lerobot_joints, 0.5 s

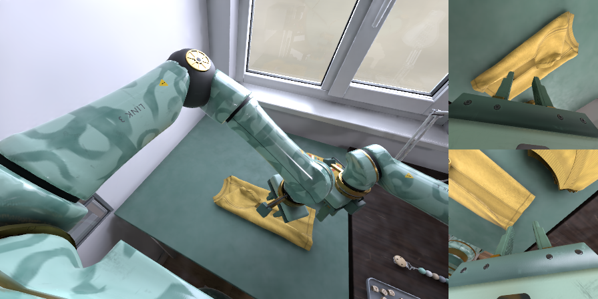R joints 77 33 -87 92 -134 104 -22, 468 -151 92, -14 1 -99, 74 -66 -11, 38. L joints 105 -1 -122 97 108 -80 74, 417 -2 108, 15 16 -98, 73 65 22, 39. Torso joints 313. Base. Camera 148 34 599, 61 29 -73, 43 -90 0
{"right_j1.pos": 77.2, "right_j2.pos": 32.8, "right_j3.pos": -87.0, "right_j4.pos": 92.4, "right_j5.pos": -133.6, "right_j6.pos": 104.0, "right_j7.pos": -21.6, "right_grip.pos": 35, "left_j1.pos": 105.0, "left_j2.pos": -1.4, "left_j3.pos": -122.0, "left_j4.pos": 97.5, "left_j5.pos": 108.1, "left_j6.pos": -80.2, "left_j7.pos": 74.3, "left_grip.pos": 35, "t1.pos": 313.5, "forward.pos": 0.0, "left.pos": 0.0, "turn_left.pos": 0.0}

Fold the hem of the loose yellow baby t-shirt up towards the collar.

{"right_j1.pos": 74.2, "right_j2.pos": 33.3, "right_j3.pos": -83.3, "right_j4.pos": 92.6, "right_j5.pos": -136.7, "right_j6.pos": 102.8, "right_j7.pos": -5.8, "right_grip.pos": 39, "left_j1.pos": 105.5, "left_j2.pos": -7.2, "left_j3.pos": -123.4, "left_j4.pos": 97.4, "left_j5.pos": 104.0, "left_j6.pos": -77.0, "left_j7.pos": 95.8, "left_grip.pos": 38, "t1.pos": 313.5, "forward.pos": 0.0, "left.pos": -0.1, "turn_left.pos": 0.0}
